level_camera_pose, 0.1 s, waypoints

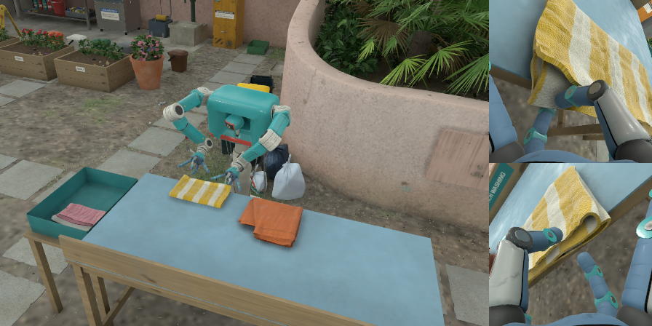R -242 1246 1832, -28 31 -91, 11 95 30, 26, tips 0 -20 123, 92 0 112, 0 20 123, -97 0 108. L -48 1267 1720, -49 37 -79, -20 -93 -31, 0, tips 0 -11 108, 96 0 108, 0 -22 125, -95 0 109. Base. Camera 2095, 3 54 84, 100 -5 0
R440811708472531409511595530026t500500500i500500500m500500500r500500500 L488817680451537421480407469000t500500500i500500500m500500500r500500500 B500500500

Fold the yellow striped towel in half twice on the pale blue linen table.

R439811708473532409511595529026i504500497 L488816679454549426474413459000t500499499i499500501m500507498r499500499
